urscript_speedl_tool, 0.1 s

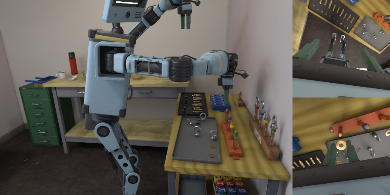R 398 393 1086, 0 100 0, -25 0 -97, 26. L 238 22 1393, 1 100 0, 10 0 -99, 110. Base. Camera 558, -2 31 95, 100 6 0

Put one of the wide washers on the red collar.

speedl(in_tool([0.019, -0.001, 0.047, 0.00, 0.00, 0.00]), a=5) # right
rq_move(202) # right
speedl(in_tool([0.000, 0.000, 0.000, 0.00, 0.00, 0.00]), a=5) # left
rq_move(0) # left
set_base([0.000, 0.000, 0.00])
